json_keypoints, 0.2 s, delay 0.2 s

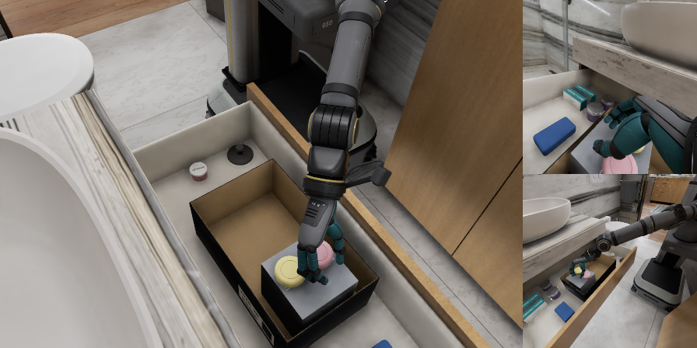R 651 -386 171, 49 12 -86, 24 -97 0, 30, tips 13 18 104, 18 61 105, 3 61 105. Camera 861 -641 827, -51 32 -80, 53 85 0
{"arm": {"points": [592.2, -399.9, 274.5, 645.1, -361.2, 170.9, 657.1, -410.2, 171.0], "thumb": [12.9, 18.0, 104.1], "index": [17.7, 61.4, 105.3], "middle": [3.4, 60.8, 105.0]}}

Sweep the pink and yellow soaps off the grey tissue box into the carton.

{"arm": {"points": [571.2, -405.9, 251.1, 626.0, -366.6, 148.7, 638.1, -416.0, 148.8], "thumb": [13.0, 17.7, 104.2], "index": [17.7, 61.5, 105.3], "middle": [3.5, 61.0, 105.0]}}
